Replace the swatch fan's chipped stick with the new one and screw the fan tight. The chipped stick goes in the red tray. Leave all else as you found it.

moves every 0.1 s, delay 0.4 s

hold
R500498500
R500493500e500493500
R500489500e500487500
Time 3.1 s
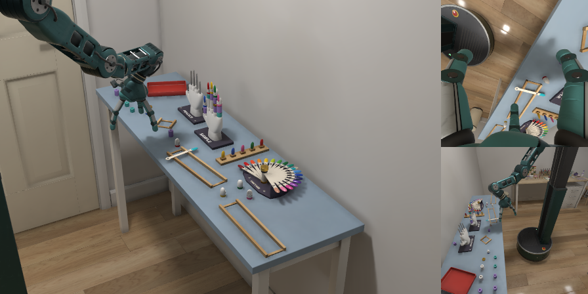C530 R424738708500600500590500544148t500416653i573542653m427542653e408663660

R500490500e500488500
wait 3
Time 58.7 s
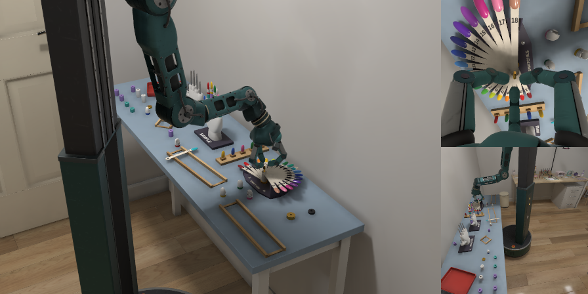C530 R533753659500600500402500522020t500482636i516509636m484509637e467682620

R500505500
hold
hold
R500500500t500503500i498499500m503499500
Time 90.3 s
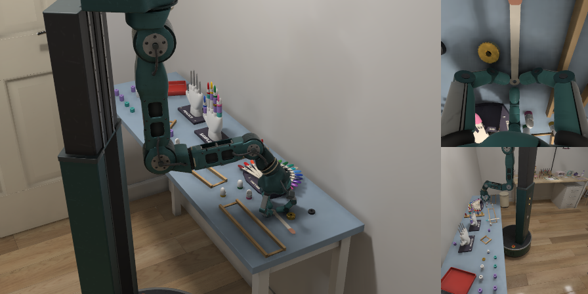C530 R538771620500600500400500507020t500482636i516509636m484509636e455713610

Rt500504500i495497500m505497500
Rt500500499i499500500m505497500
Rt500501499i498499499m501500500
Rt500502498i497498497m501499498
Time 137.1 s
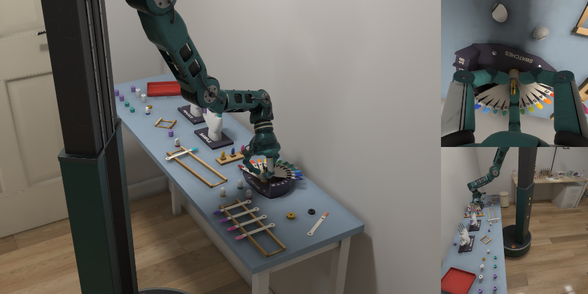C530 R532762659500600500470500595020t500481636i516509637m484509637e484675635

Rt500499500i495497500m500500499
Rt500501499i499499499m502499499
Ri499499498m502499498
hold
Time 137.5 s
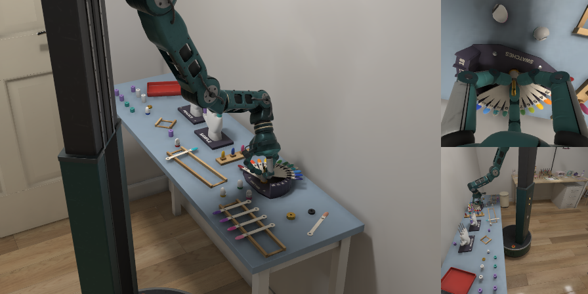C530 R532762659500600500470500595012t500485637i511507637m487507637e484674635

R500500500
R500497500
R500493500
R500488500
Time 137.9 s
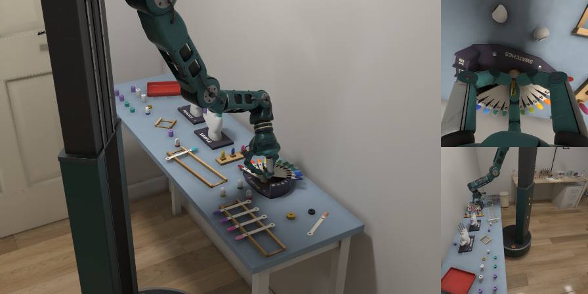C530 R532762659500600500470500595011t500485637i510506637m487507637e484674635

R500485500
R500484500
R500484499
R500485500
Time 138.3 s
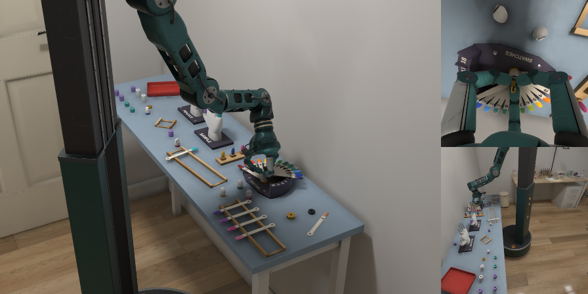C530 R532760659500600500470500595011t500485637i510506636m487507637e483675635

R500487500
R500493500
hold
R500500500
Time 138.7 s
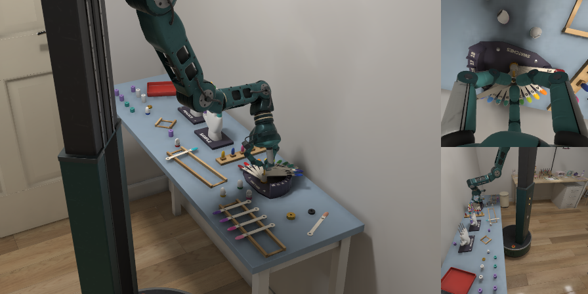C530 R532753659500600500470500595011t500485637i510506636m487507637e481676633

hold
R498499500500499500500
R487498499500494500500
R474497497500488500500
R459498495500480500500
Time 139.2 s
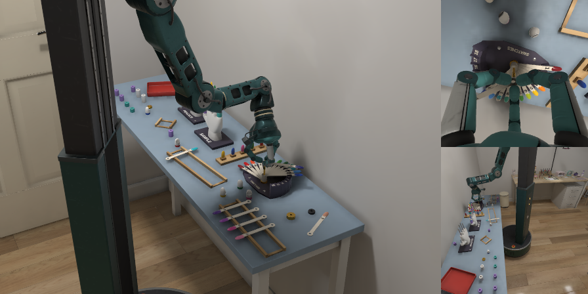C530 R532750659500600500470500595011t500485637i510506636m487507637e480677632

R448499493500475500500
R443500493501472500500
R442500493501471500500
R442500493500471500500
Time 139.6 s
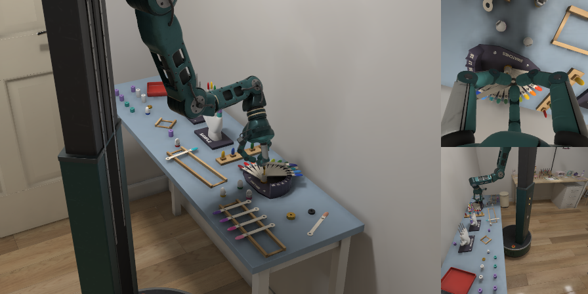C530 R525749658500600500458500591011t500485637i510506636m487507637e474679628

R444503494500472501500
R452514495500476501500
R463526496501482501500
R479533498501490501500
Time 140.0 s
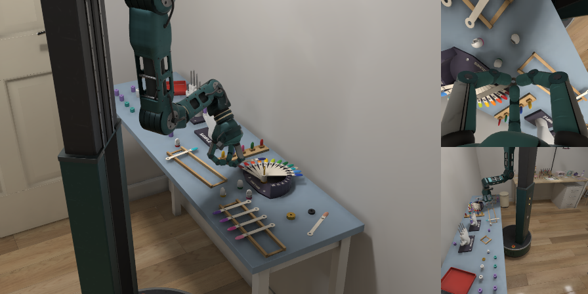C530 R500749654501600500424501565011t500485637i510506636m487507637e457683611

R493534500
R499526501
R500517501
R500510500
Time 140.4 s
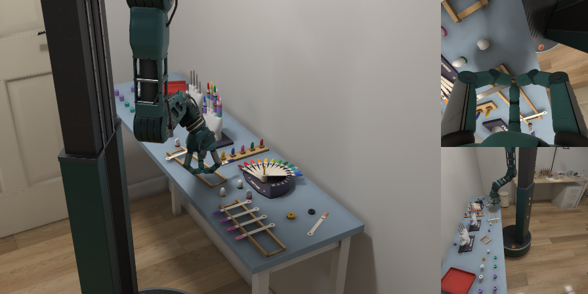C530 R482755652501600500408501539011t500485637i510506636m487507637e454682596

R500506500i499500500m502499499
Rt500501500m501500500
R500501500t500499500i501500500m499500500
Rt500498500i501501500m499501500
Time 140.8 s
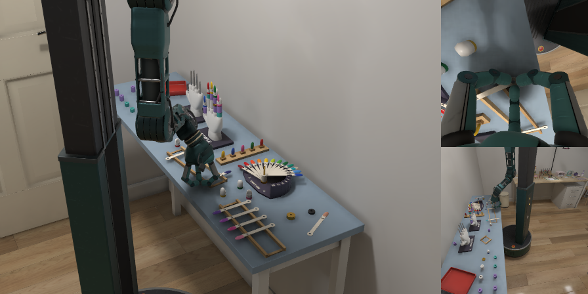C530 R480767652500600500407500537011t500485637i510506636m487507637e455682598

Rt500497500i502501500m498501500
Rt500496500i505503500m497502500
Rt500498500
hold
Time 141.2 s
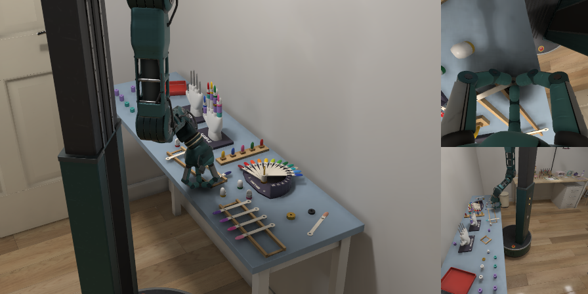C530 R480768652500600500407500537012t500485637i511506637m487507637e455682599

hold
hold
R501493500
R501485500
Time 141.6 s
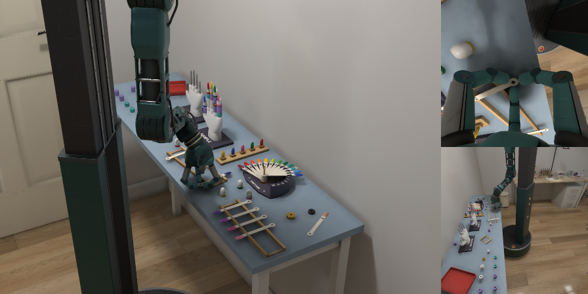C530 R480768652500600500407500537019t500481637i514508636m485509637e455682599

R500475500
R502467500500501500500
R515465502500506500500
R531470503499511500500
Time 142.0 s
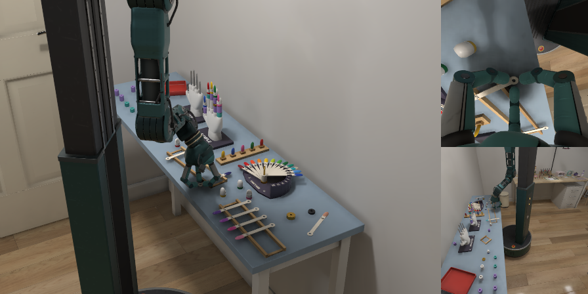C530 R481766652500600501407500537020t500481637i516509637m484509637e455682598

R545482505499517500500
R555494507500521500500
R559500508500522500500
R560501507499522500500
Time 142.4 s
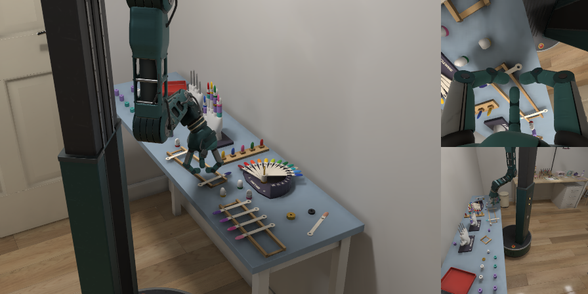C530 R485752652500600501409500542020t500481637i516509637m484509637e453682596

R559500507499522499500
R557501506500521499500
R545507505500517499500
R530513504499512499500
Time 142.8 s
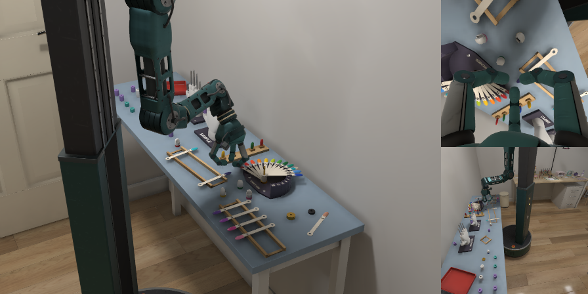C530 R505749655499600501424499564020t500481637i516509637m484509637e457683611

R515516502499506499500
R504517501
R499519500
R499518500
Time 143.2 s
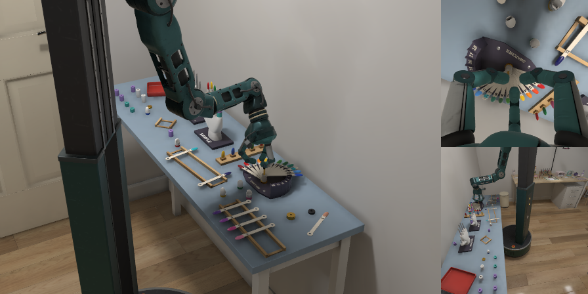C530 R530751658499600500448499585020t500481637i516509637m484509637e473680627

R500513500
R500507500
R500503500
hold
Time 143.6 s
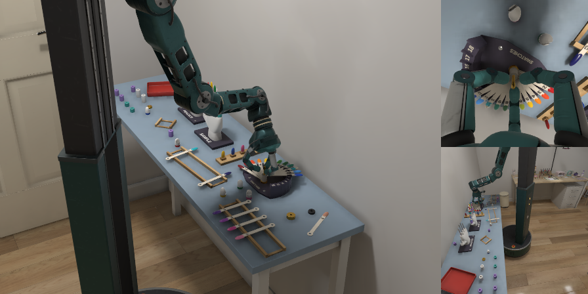C530 R532759659500600500451500587020t500481637i516509637m484509637e479677632

hold
Rt500504500i497499500m503498500
Rt500506500i496497500m505497500
R500501500
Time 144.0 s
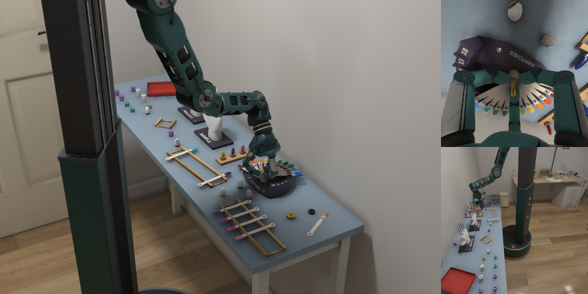C530 R532762659500600500451500587020t500481637i516509637m484509637e480676633

Rt500505500i495497500m505497500
Rt500500499i495497500m501499499
hold
Rt500502498i498499499m503498498
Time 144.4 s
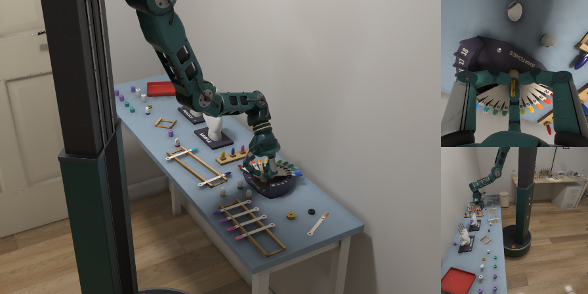C530 R532762659500600500451500587013t500486637i513508637m487508637e480676633

hold
Ri499500498
hold
hold
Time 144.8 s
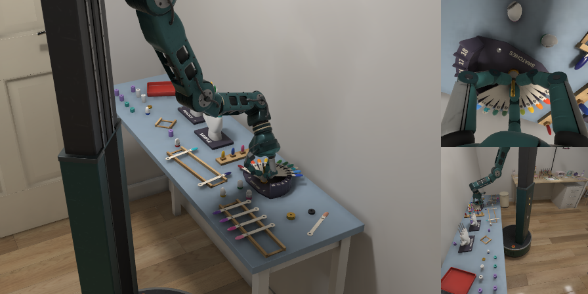C530 R532762659500600500451500587011t500485637i510506638m487508637e480676633

hold
R500497500
R500493500
R500488500
R500485499
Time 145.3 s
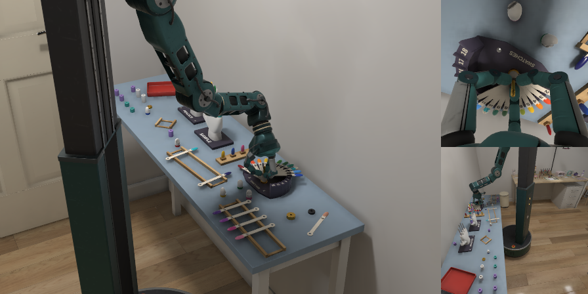C530 R532762659500600500451500587011t500486637i511506637m487507637e480676633

R500484499
R500483500
R500484500
R500487500
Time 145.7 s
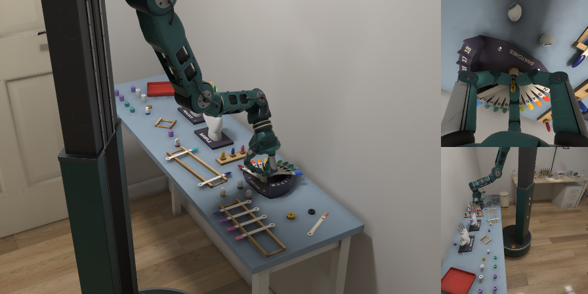C530 R532760659500600500451500587011t500486637i511506637m487507638e479677632

R500492500
hold
hold
hold
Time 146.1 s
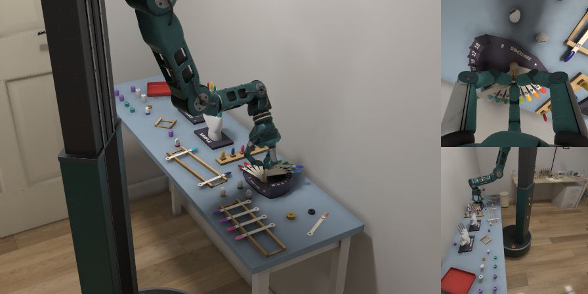C530 R532752659500600500451500587011t500486637i511506637m487507638e477678630

R486498501500495500500
R469497502500490500500
R452498502500485500500
R441499503500481500500
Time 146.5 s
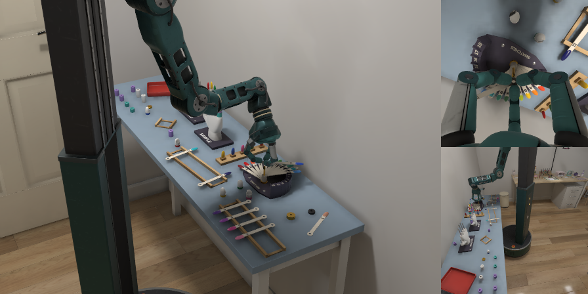C530 R532750659500600500451500587011t500486637i511506637m487507638e477678629

R436500503500479500500
R437500503501479501500
R437500504501479501500
R439503504500480501500
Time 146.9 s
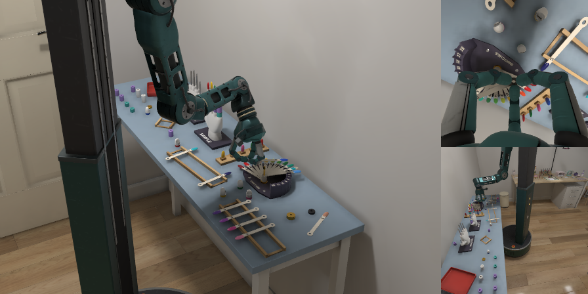C530 R517749659500600500437501577011t500486637i511506637m487507638e467681623

R446513503500482501500
R456523503500486502500
R474532502501492502500
R490535501501497501500
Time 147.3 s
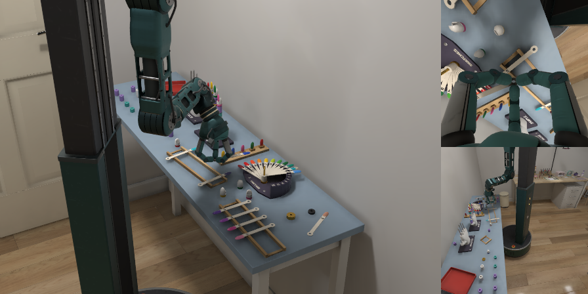C530 R489749660501600500416501553011t500486637i511506637m487507638e456683608

R498528501
R500518501
R501511500
R500506500t500502499i499499499m502498498
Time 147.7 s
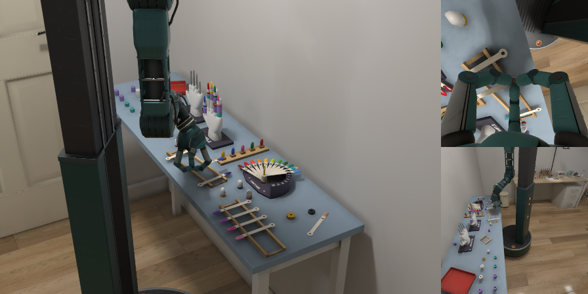C530 R474758660501600500408501538011t500486637i511506637m487507638e456683604

R500503500t500501500i499500500m501499500
Rt500499500i501500500m499500500
Rt500498500i501501500m499501500
Rt500497500i503502500m498501500
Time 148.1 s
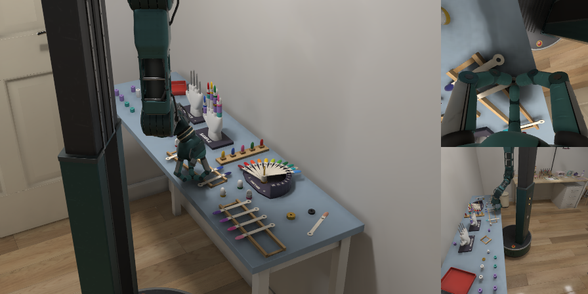C530 R474767661500600500408500538011t500486637i511506637m487507638e456683607

Rt500496500i505503500m496502500
R500500500t500497499m497502499
Rm498501499
hold
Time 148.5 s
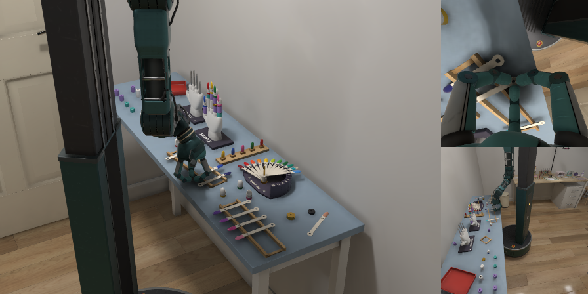C530 R474768661500600500408500538013t500485637i511506637m487508638e456683607

hold
hold
hold
R500493500
R500485500
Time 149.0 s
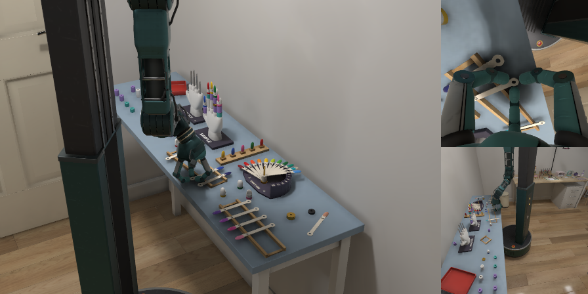C530 R474768661500600500408500538021t500481637i516509637m484509637e456683607

R500473499
R504464499
R520465498499504500500
R537472498499509500500
R552484498500512500500
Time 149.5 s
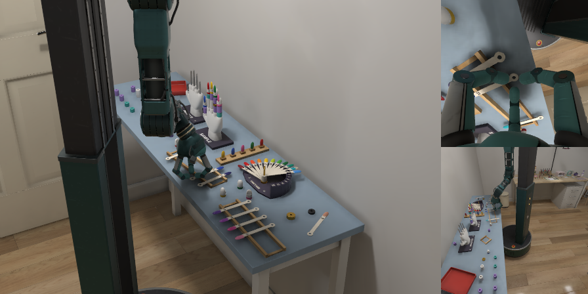C530 R474763661500600501408500538021t500481637i516509637m484509637e456683606

R561495497500514500500
R564500496500514500500
R565500497500514499500
R565500497499515499500
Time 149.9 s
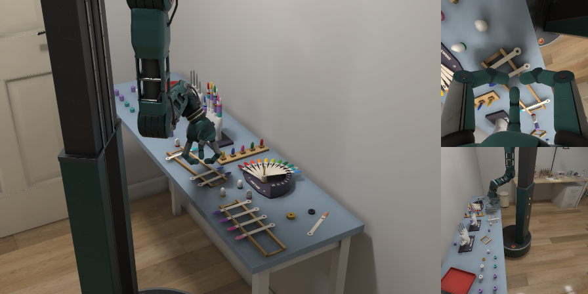C530 R485750660500600500411500546021t500481637i516509637m484509637e455683604

R563502496499514499500
R551507497500511499500
R536513498500508499500
R519517499500505499500
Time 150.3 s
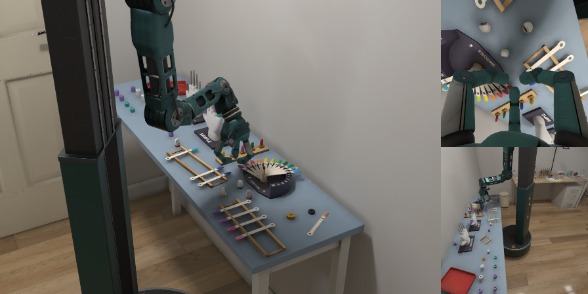C530 R512749659499600501423499564021t500481637i516509637m484509637e460683615

R506519500
R500520500
R499518501
R499513501
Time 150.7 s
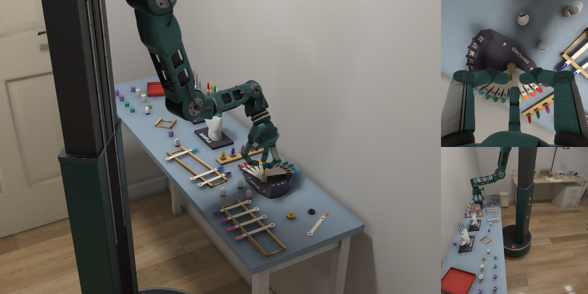C530 R531752659499600501433499574021t500481637i516509637m484509637e473680626

R500508500
hold
hold
R500500500
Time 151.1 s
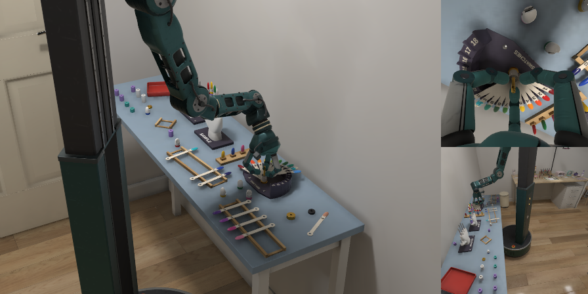C530 R532761659499600501434499575021t500481637i516509637m484509637e477678629

hold
Rt500503500i497499500m503498500
Rt500506500i496497500m505497500
R500501500
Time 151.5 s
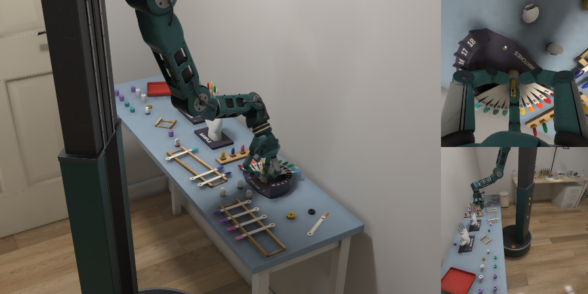C530 R532762659500600501434499575021t500481637i516509637m484509637e477678630

Rt500505500i495497500m505497500
R500501500t500499500i495497500m501499500
R500501500
Rt500502499i498499499m503498498
Rt500503499
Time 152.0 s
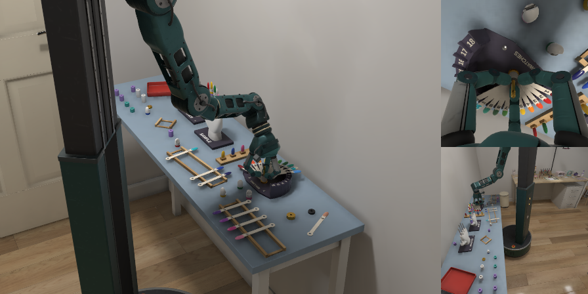C530 R532763659500600501434499575013t500486637i513507637m487507637e477678630

hold
hold
R500498500i499499498
R500495500
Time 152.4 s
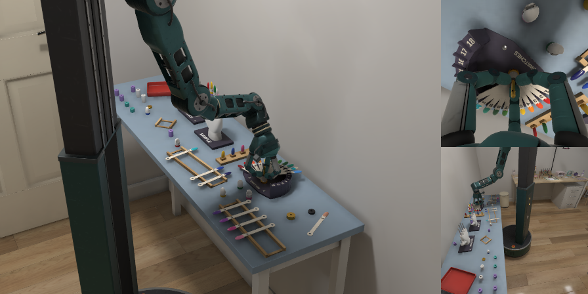C530 R532763659500600501434499575011t500485637i510506638m487507637e477678630

R500491500
R500488500
R500487499
R499487499
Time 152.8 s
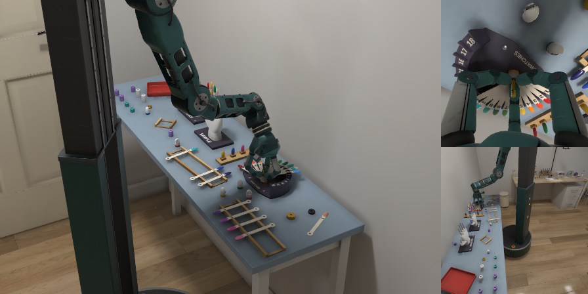C530 R532762659500600501434499575011t500485637i510506637m487507638e477678630

R499486500
R500486500
R500488500
R500490500
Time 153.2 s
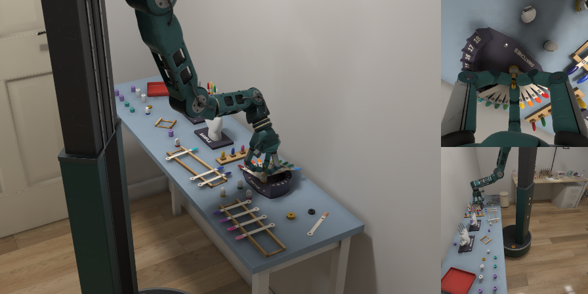C530 R532758659500600501434499575011t500486637i511506637m487507638e476679628

R500494500
R500498500
hold
hold
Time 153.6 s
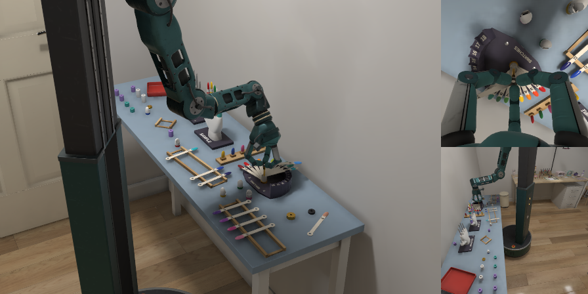C530 R532752659500600501434499575011t500486637i511506637m487507638e474679627

R485498504500497500500
R468496509500494500500
R453497512499492500500
R444499515500490500500
R439500516500489500500
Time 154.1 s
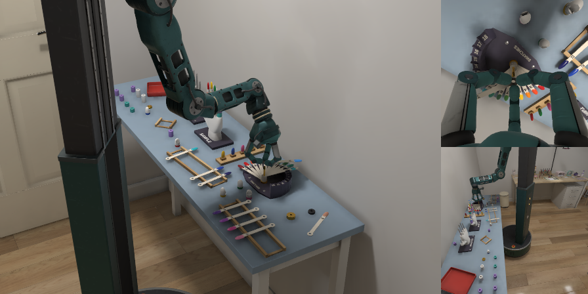C530 R532750659500600501434499575011t500486637i511506637m487507638e474680627

R439500516500489500500
R440501516500489501500
R440501516501489501500
R439500516501489501500
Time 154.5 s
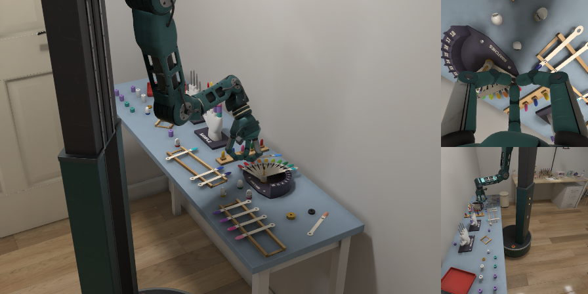C530 R514749663500600500426500567011t500486637i511506637m487507638e464682621

R440502516500489501500
R447512515500490501500
R458524512500492502500
R476532507
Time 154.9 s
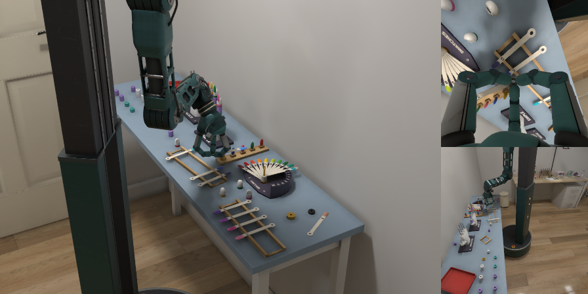C530 R491749669501600500417501555011t500486637i511506637m487507638e458683615

R492534503
R499528501
R500518500
R500510500
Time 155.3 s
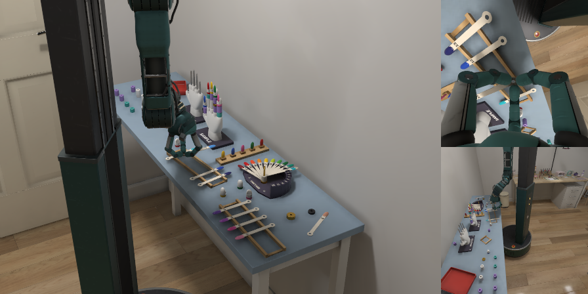C530 R465754675501600500409501540011t500486637i511506637m487507638e456683618

R500505500t500502499i499500500m503499499
R500503501t500501500m501500500
Rt500499500i501500500m499500500
Rt500498500i501501500m499501500
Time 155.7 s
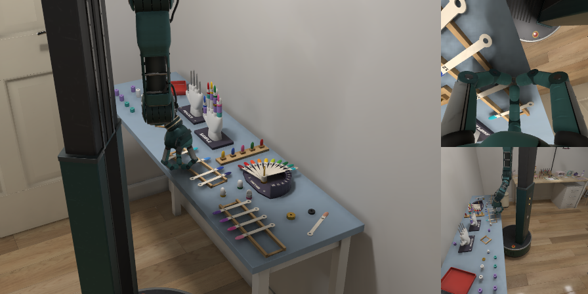C530 R462766676500600500408500540011t500486637i511506637m487507638e455682623

Rt500497500i503502500m498501500
R500500499t500496500i505503500m496502500
Rt500497499m497502499
Rt500499499m498501499
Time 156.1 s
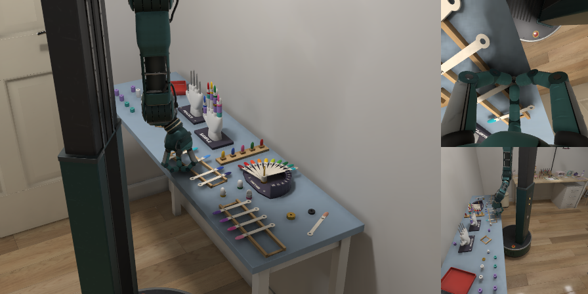C530 R462768676500600500408500540011t500486638i510506637m487507638e455682624

hold
hold
hold
hold
